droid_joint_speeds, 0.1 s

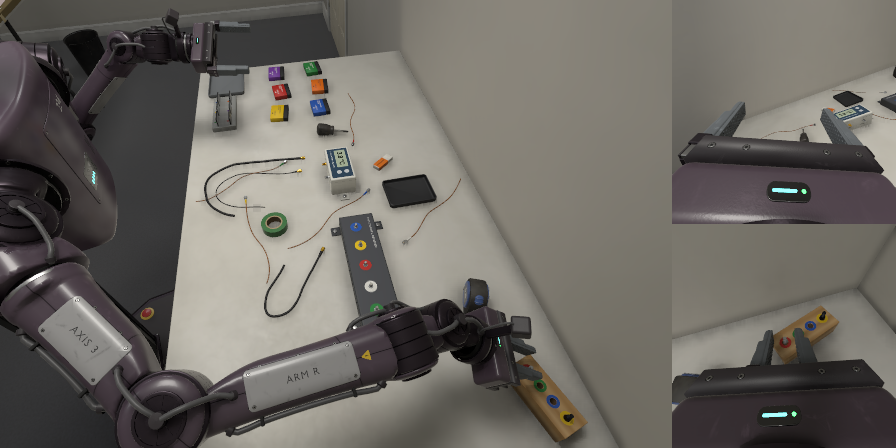R joints 49 61 -47 65 -28 -31 -93, 701 -586 78, 72 -39 -58, -47 -88 0, 30. L joints -17 33 35 139 -44 -13 -142, 501 272 268, 93 -36 -7, -36 -84 -40, 110. Torso joints 646. Base. Camera 346 -647 709, 23 58 -78, 91 -41 -3

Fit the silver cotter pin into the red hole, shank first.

[-0.15, 0.45, 0.21, 0.77, -0.43, -0.22, 0.50, 0.73, 0.00, 0.00, -0.01, 0.00, 0.00, 0.00, 0.00, 0.00, 0.000, 0.000, 0.000, 0.00]
